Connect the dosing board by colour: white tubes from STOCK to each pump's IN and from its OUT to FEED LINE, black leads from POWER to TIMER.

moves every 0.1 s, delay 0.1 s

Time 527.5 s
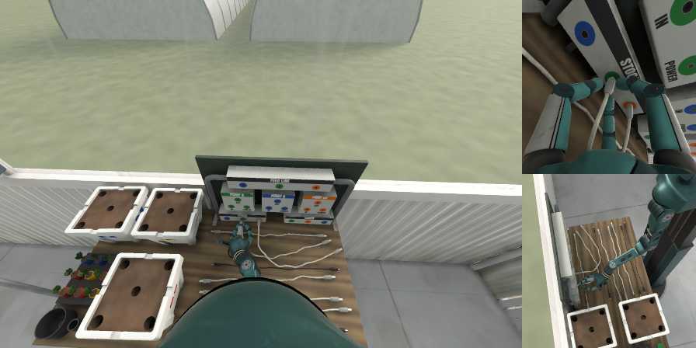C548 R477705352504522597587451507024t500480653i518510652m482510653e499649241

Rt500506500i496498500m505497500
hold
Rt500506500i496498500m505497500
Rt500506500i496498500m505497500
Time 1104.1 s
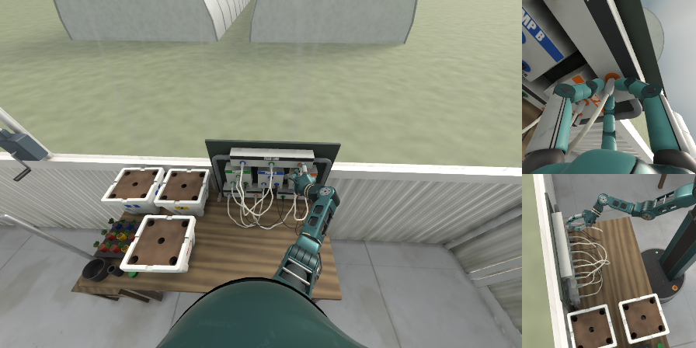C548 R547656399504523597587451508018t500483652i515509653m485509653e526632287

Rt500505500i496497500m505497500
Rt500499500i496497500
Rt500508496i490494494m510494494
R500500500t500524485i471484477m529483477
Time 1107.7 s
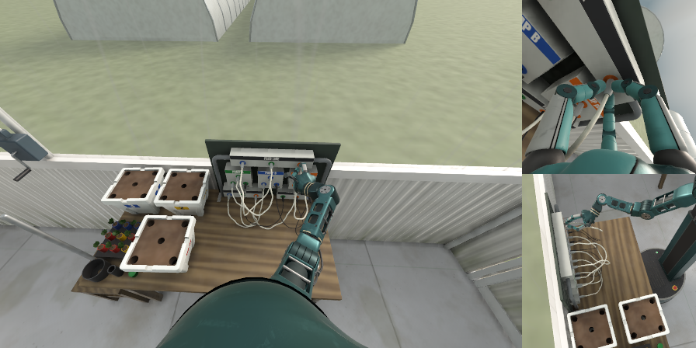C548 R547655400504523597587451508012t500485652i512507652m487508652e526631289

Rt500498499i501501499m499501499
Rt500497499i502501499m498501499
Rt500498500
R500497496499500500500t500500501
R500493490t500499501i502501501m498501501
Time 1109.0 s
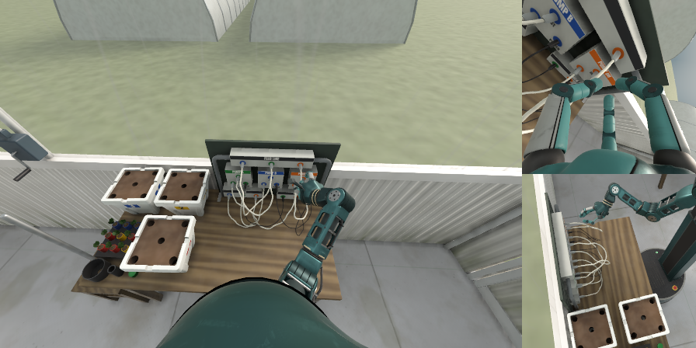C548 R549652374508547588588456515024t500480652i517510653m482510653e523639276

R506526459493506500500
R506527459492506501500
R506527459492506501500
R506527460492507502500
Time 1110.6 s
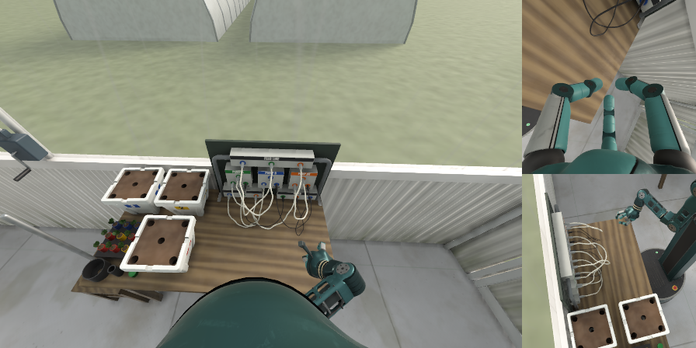C548 R558692315524577560595468503024t500480653i517510653m482510653e505649247

hold
hold
hold
hold
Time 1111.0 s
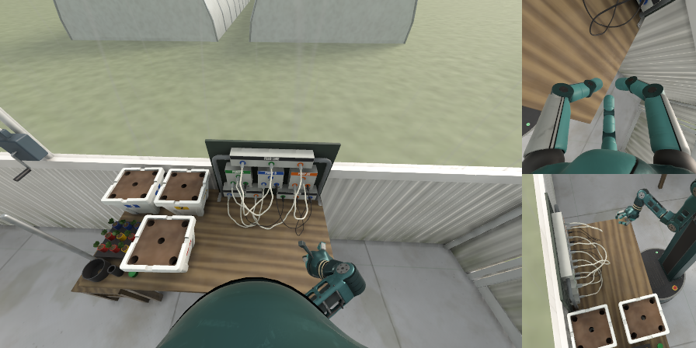C548 R558692316524577559595468503024t500480653i517510653m482510653e505649247

hold
hold
hold
hold
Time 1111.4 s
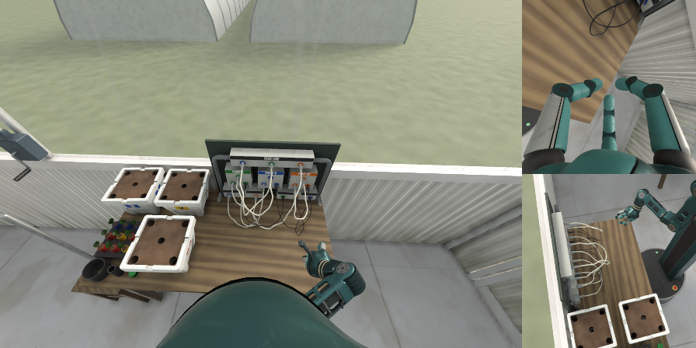C548 R558692316524577559595468503024t500480653i517510653m482510653e505649247

done
